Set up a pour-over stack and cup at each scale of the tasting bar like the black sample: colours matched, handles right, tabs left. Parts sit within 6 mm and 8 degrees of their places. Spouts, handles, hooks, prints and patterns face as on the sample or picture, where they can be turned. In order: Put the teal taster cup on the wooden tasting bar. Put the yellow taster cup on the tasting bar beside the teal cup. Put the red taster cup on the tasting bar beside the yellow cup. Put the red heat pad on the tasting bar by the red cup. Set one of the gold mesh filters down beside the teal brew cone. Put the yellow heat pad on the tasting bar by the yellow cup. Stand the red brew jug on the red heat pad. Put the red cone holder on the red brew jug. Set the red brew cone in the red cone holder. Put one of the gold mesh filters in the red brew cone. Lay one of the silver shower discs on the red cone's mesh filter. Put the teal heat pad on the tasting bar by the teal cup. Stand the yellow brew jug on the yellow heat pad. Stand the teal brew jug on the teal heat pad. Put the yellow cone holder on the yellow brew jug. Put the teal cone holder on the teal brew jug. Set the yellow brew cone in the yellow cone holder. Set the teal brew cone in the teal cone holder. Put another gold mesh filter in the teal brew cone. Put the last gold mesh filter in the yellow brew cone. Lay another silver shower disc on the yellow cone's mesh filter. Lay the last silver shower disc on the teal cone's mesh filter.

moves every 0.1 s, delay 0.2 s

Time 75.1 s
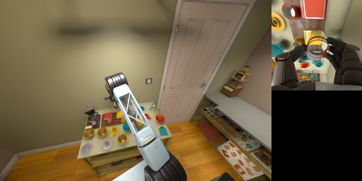C535 R433706455512599502487499599069t500457675i530539677m500550678r470539677e467576366

R451512483500519501500
R461518487500515501500
R475521492500509500500
R488517496500504500500
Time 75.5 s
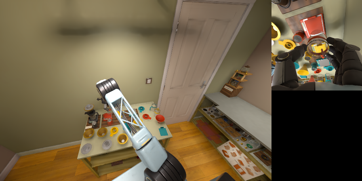C535 R412710448512599499514500599069t500457675i530539677m500550678r470539677e455585363

R496509498
hold
hold
hold
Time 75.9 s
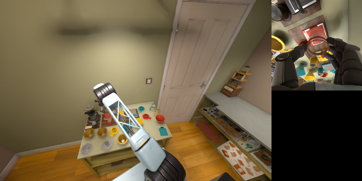C535 R407716446512599498520500598069t500457675i530539677m500550678r470539677e453589363

hold
R500500500500501500500
R500501500501502500500
R500504500
R501505500
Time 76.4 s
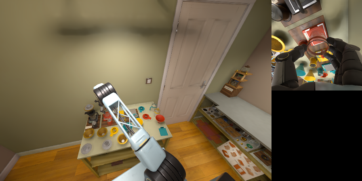C535 R407716446512599498521500598069t500457675i530539677m500550678r470539677e453589363

R501505500
R500505500
R500505500
R500505500
